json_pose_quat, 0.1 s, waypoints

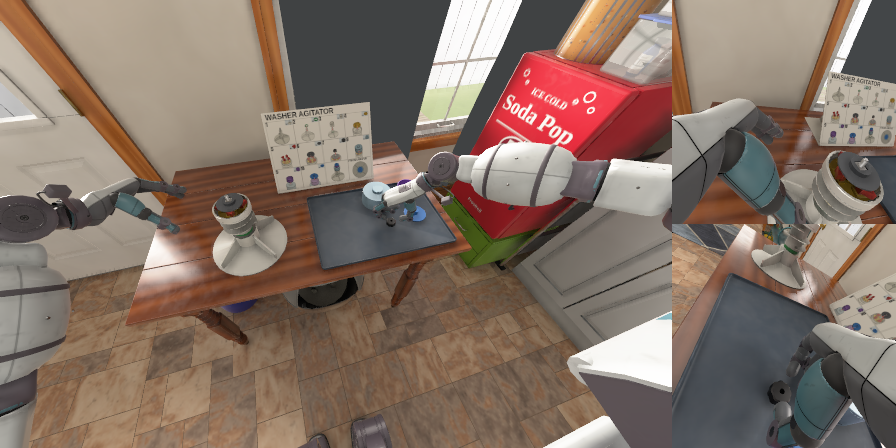R 642 -375 776, -1 0 -100, 43 90 -1, 25, tips 24 26 133, 25 90 135, 9 54 93. L 722 267 959, 0 -70 -71, -100 -1 0, 119, tips 21 14 152, 30 -130 154, 6 -130 154. Base. Head -17 51. Camera 202 -23 1403, 60 -19 -78, -30 -95 0
{"right": {"position": [0.642, -0.375, 0.776], "rotation": [0.006, -0.222, -0.975, 0.003], "gripper": 0.025, "thumb": [0.024, 0.026, 0.133], "index": [0.025, 0.090, 0.135], "middle": [0.009, 0.054, 0.093]}, "left": {"position": [0.722, 0.267, 0.959], "rotation": [0.268, 0.657, -0.652, 0.269], "gripper": 0.119, "thumb": [0.021, 0.014, 0.152], "index": [0.030, -0.130, 0.154], "middle": [0.006, -0.130, 0.154]}, "base": [0.000, 0.000, 0.000], "head": [-0.303, 0.895]}

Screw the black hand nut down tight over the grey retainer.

{"right": {"position": [0.641, -0.374, 0.756], "gripper": 0.026, "middle": [0.009, 0.054, 0.091]}, "left": {"position": [0.723, 0.267, 0.959]}, "head": [-0.287, 0.894]}
